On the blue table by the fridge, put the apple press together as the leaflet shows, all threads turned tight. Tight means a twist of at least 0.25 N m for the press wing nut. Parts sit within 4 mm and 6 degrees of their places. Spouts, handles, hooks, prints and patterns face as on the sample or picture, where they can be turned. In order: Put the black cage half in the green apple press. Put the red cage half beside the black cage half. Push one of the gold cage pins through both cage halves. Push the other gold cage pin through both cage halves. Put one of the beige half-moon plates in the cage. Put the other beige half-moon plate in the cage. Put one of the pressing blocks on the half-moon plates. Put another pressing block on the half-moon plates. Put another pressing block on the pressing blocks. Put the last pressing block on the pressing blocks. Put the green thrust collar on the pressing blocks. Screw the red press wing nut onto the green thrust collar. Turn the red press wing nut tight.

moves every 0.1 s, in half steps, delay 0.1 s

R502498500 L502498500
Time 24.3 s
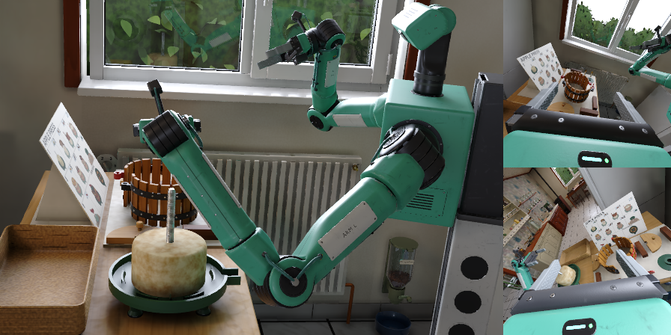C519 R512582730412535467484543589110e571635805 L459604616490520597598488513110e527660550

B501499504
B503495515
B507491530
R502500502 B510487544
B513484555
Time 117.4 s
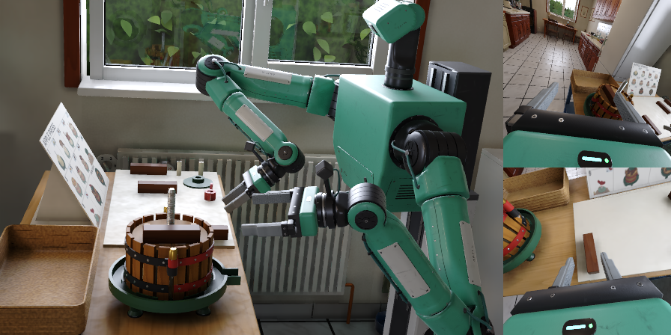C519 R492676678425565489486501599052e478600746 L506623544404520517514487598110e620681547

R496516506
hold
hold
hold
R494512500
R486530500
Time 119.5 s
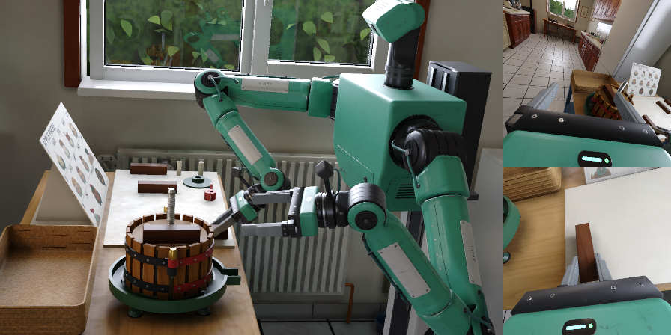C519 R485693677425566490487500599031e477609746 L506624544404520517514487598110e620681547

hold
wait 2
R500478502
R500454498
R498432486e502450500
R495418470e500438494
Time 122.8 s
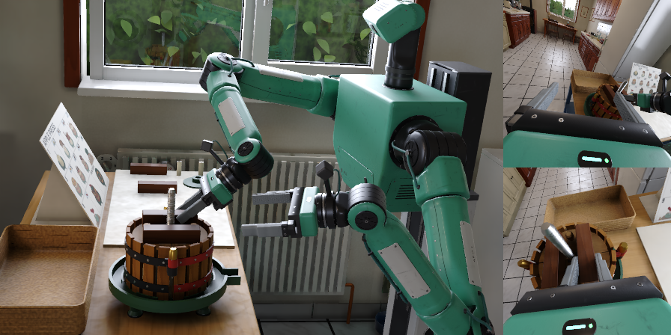C519 R468655608425565487483501599031e485589700 L506624544404520517514487598110e620681547

hold
hold
R500500502500500500521
hold
hold
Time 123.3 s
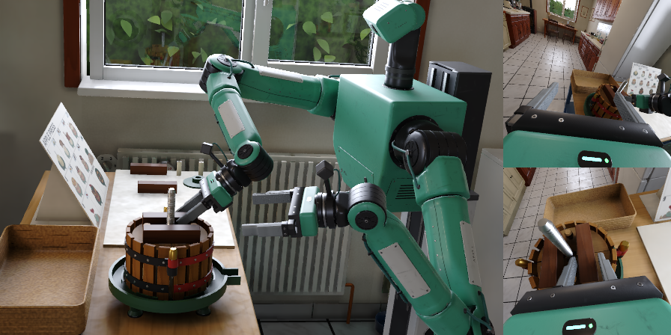C519 R468656608426566487483501599052e485590700 L506624544404520517514487598110e620681547

R502496504
R504494504
R510480504
R516464511
R519456535e499466526
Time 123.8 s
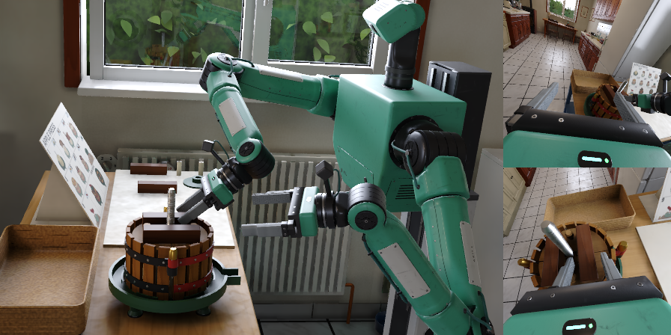C519 R470652609426565487483501599052e485587701 L506624544404520517514487598110e620681547

R516458561
R507470586500500498500
R499486602
R495498608502502498500e485488594
R493504606502502498500e489492594
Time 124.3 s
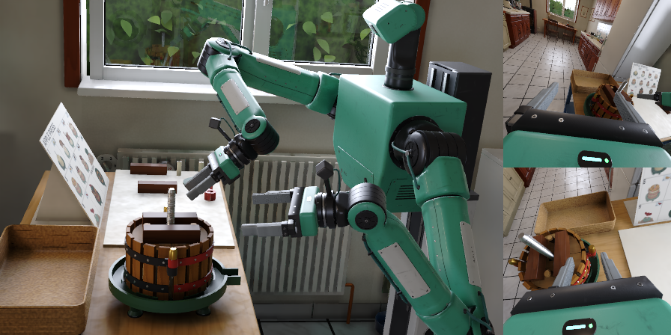C519 R471646632426566487483501599052e482580722 L506623544404520517514487598110e620681547

R491508606e493496598
R489510606500502498500e497500604
R489512606e503506604
R489514606502500498500e509508606
R487516604502500496500e515510609
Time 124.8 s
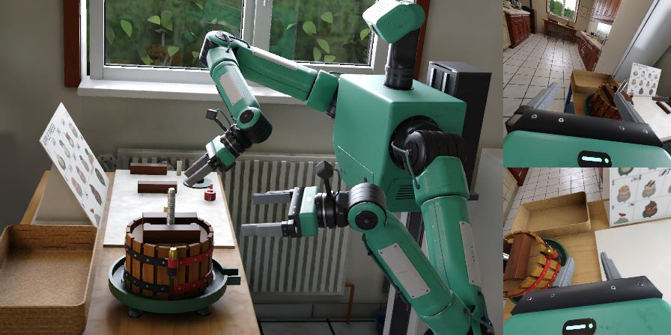C519 R467649660427567487483500599052e482581751 L506624544404520517514487598110e620681547

R487516606e523512609
R487516606500502498500e530516611
R487516604e538518611
R487516604e546522612
R489516604500500498500e556524612
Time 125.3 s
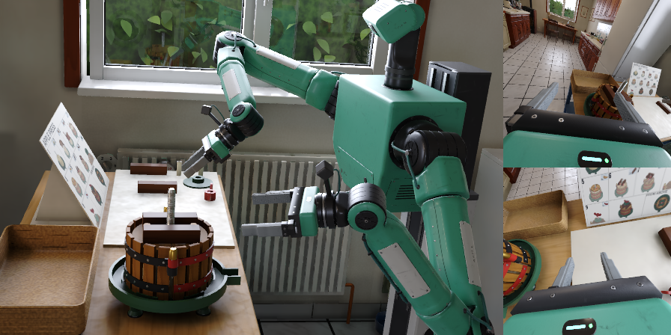C519 R463654689428569488484501599052e492585783 L506624544404520517514487598110e620681547

R489514604e567526610
R487516604500502498500e573532604
R487516604e583548603
R487518604e593558601
R487520602500500498500
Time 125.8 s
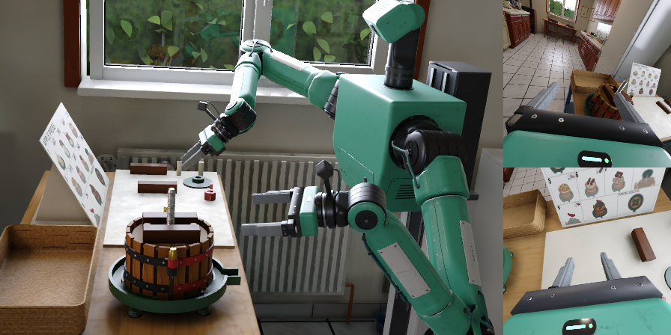C519 R459659718429570488485501599052e514596813 L506623544404520517514487598110e620681547

R485520602
R485524600502502498500
R485526600
R483530598500500498500
R481536593
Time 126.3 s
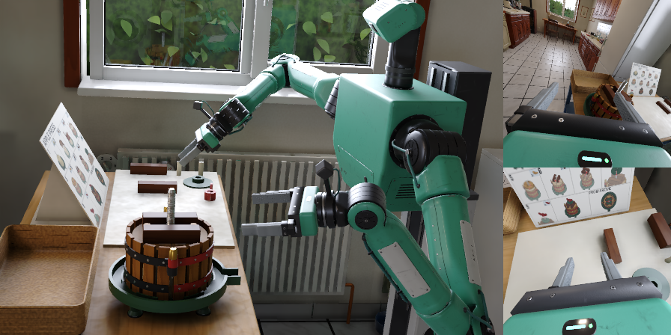C519 R454666746431571489485501599052e541608829 L506623544404520517514487598110e620681547

R482542577
R482542559
R487536534
R492528514
R496514504
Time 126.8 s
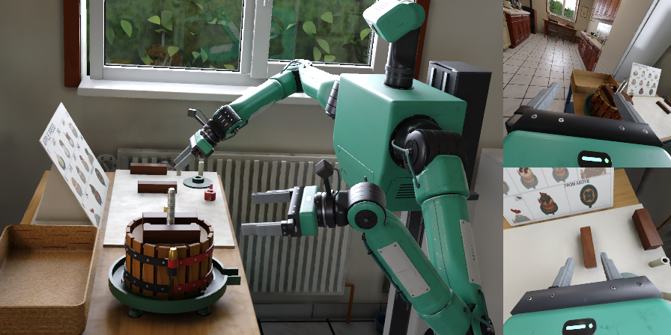C519 R450677759431571489485501599052e548610831 L506623544404520517514487598110e620681547

hold
hold
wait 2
R502498498
R502498496
hold
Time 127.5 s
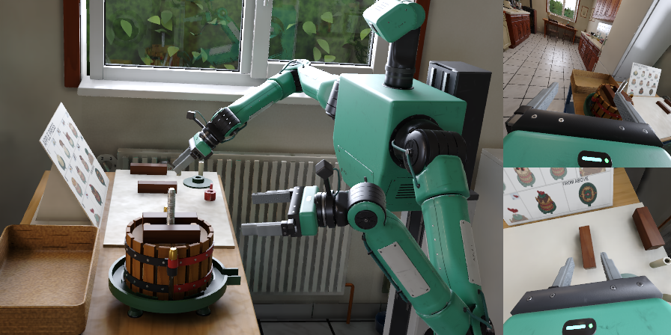C519 R450678759431571489485501599052e547610831 L506623544404520517514487598110e620681547

hold
hold
R496512500
R488530500
R482542499500500498500
R480548497
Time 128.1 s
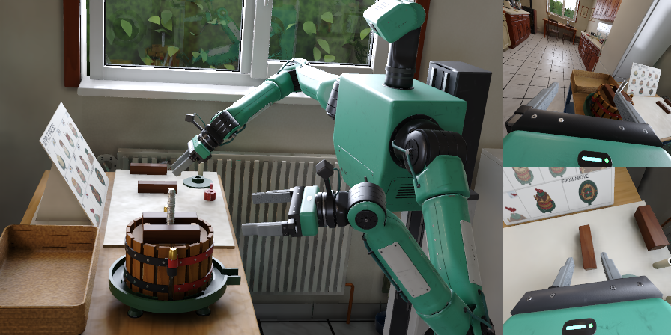C519 R448682759431572489485501599052e542610830 L506623544404520517514487598110e620681547

R484542497
R490530498e476506487
R494520500e484506491
R496514500e488504494
hold
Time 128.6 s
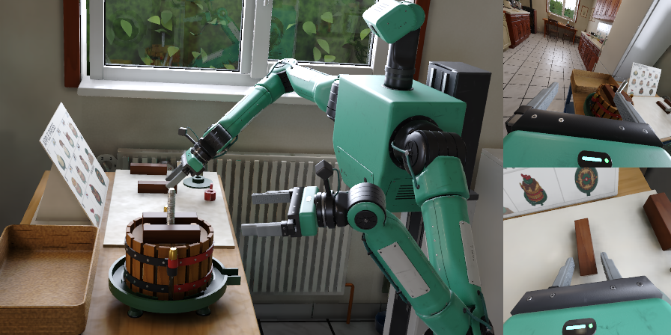C519 R444692758431572489485501599052e536610827 L506623544404520517514487598110e620681547

hold
hold
R502498500500500500460
R502498500500500500460
R502498500500500500460
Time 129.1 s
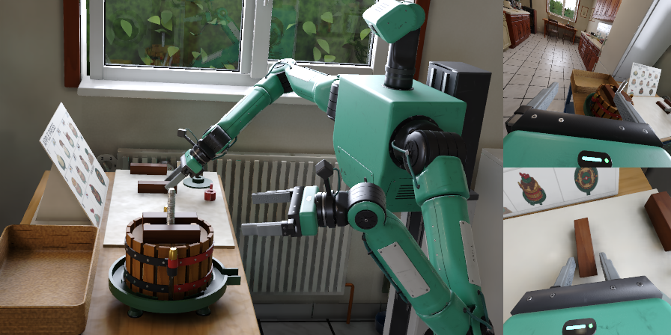C519 R443692758432572489485501599031e536610827 L506623544404520517514487598110e620681547

R502498500500500500469
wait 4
R502480496
R502460486500496500500
R501444464500490502500
R502438442500484502500
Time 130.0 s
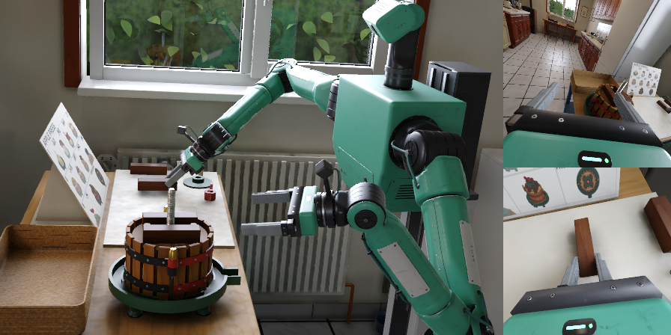C519 R443687756432572488483501599031e537610827 L506623544404520517514487598110e620681547

R503440420500478500500
R501446406500474500500
R501450402500472502500
R503454400500470502500e447478468
R505458398500470500500e441474464
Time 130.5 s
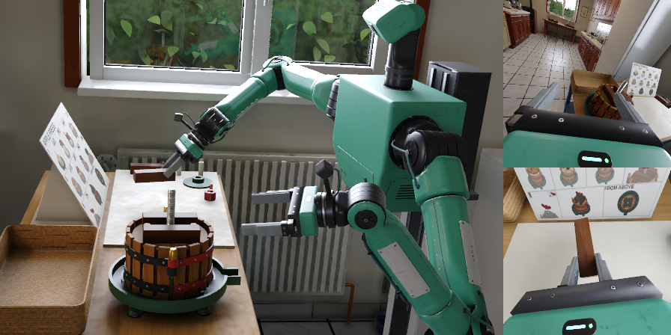C519 R443672732436572473461500592031e526606822 L506623544404520516514487598110e620681547

R503458398500470500500e439476458
R505464396498470500500e437474452
R505464396498470500500e440472450
R505464396500470500500e440472446
R505466396500470502500e440470438
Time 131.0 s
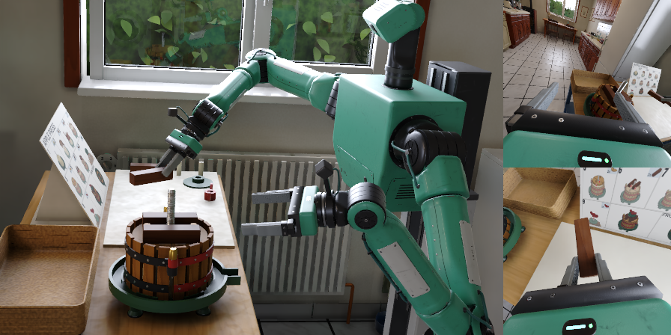C519 R444662704447572456436501577031e509598809 L506624544404520516514487598110e620681547

R505464396498468502500
R505466398498470500500
R505466398500470500500e448470428
R505466398500470500500e452468426
R507466398500470500500e454476421
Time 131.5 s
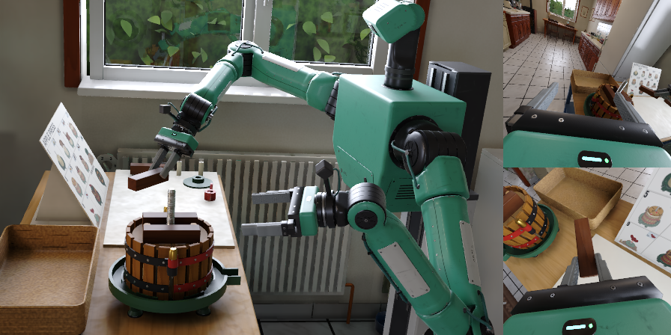C519 R445653674462572442417500555031e495590789 L506623544404520516514487598110e620681547

R507466398498470502500e458484421
R507466400498470502500
R507466400498470500500
R507466398498468500500
R507470400500468500500
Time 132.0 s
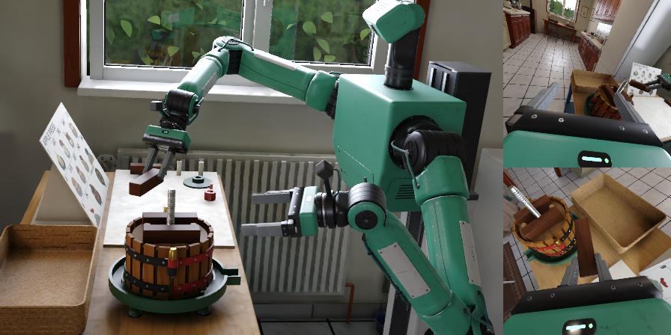C519 R447645646481572433404501529031e484589768 L506623544404520516514487598110e620681547

R509472400500470502500
R511474400498470502500
R515478400498468500500
R517484402498470500500e485526397
R521496413498474502500
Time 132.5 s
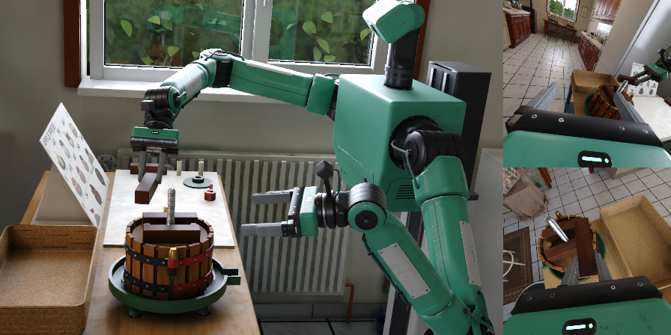C519 R450638617502572431400501498031e478596741 L506624544404520516514487598110e620681547

R522506431498478502500
R521518461500486500500
R516518485500494500500
R510512500
R504502504
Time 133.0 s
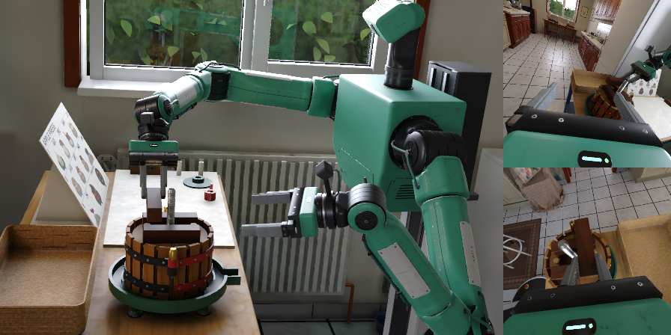C519 R455642603512572432401501484031e477600730 L506624544404520517514487598110e620681547

R500498504498500500500
hold
R502496502
R502498502
R506506504
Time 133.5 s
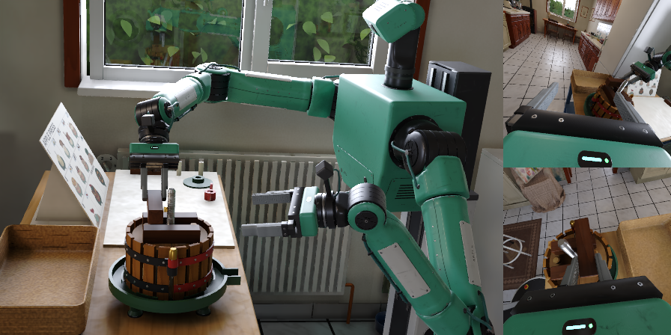C519 R454642603512572431401500484031e477601730 L506624544404520517514487598110e620681547

R508514504
R508516504500498500500
R506514504
R504510502
R502508502
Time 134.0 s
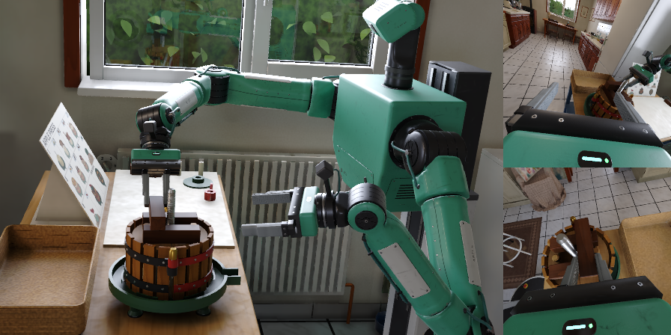C519 R456647604512572431401501483031e477603731 L506624544404520517514487598110e620681547

hold
R502500504
hold
hold
R502498502
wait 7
R502498502500500500521
hold
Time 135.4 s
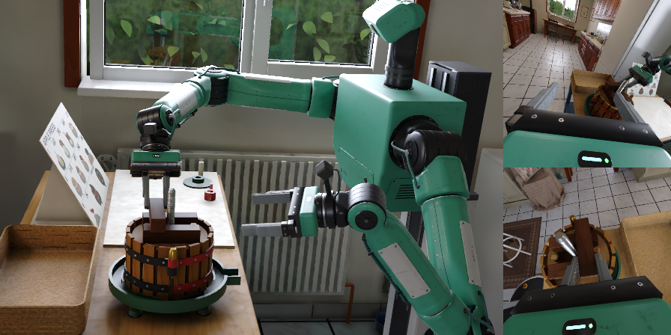C519 R456647604512572431401500483031e477603730 L506624544404520517514487598110e620681547

hold
R502498502
R502494504
R500478510
R497462522498502500500
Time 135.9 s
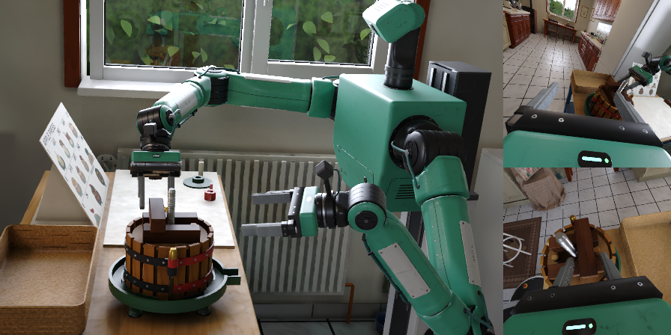C519 R456647604512572432401501483052e477602731 L506624544404520517514487598110e620681547

R496456550498508500500
R496460576500512500500
R493472596500518500500
R493486604500522500500
R493498608500524500500e521476599
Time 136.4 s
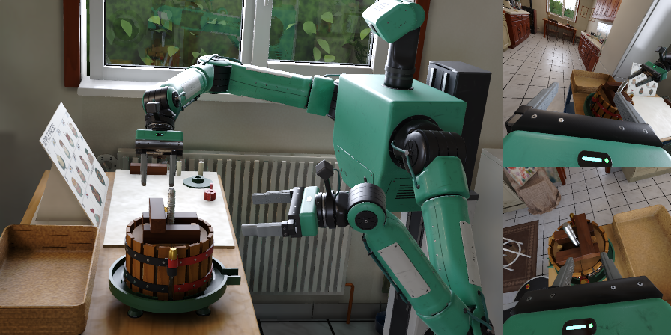C519 R454637622504571430400500495052e479595753 L506623544404520517514487598110e620681547

R493504608500524500500
R493508608500526500500
R493510608500526500500
R495512608500524500500
R495516608500524500500e545496587
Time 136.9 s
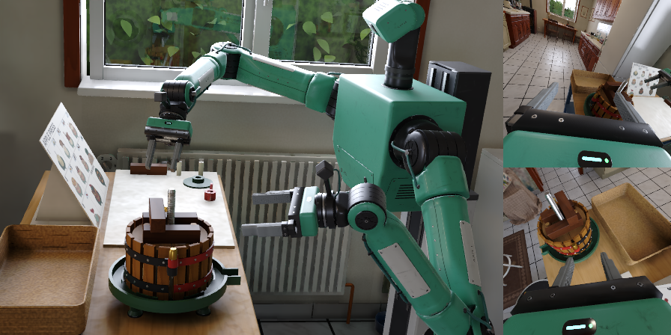C519 R451639651486571431402500519052e489592780 L506624544404520517514487598110e620681547

R493518608502526500500
R495518608502526500500
R495518608500526500500
R493518608500526500500
R495518608500526500500e562514568
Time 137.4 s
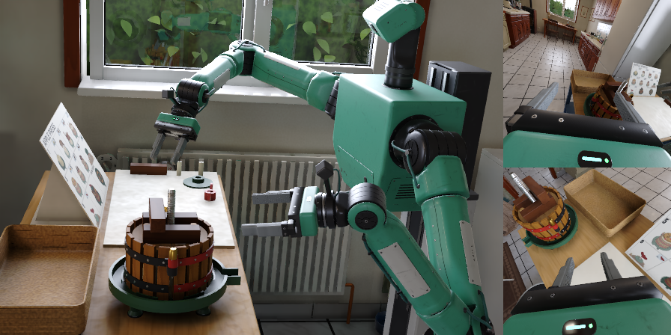C519 R449645681470571436410500543052e504594803 L506623544404520517514487598110e620681547

R495518608500526500500
R495516606500526500500
R495518608500526500500
R495518608500526500500
R495518608500526500500
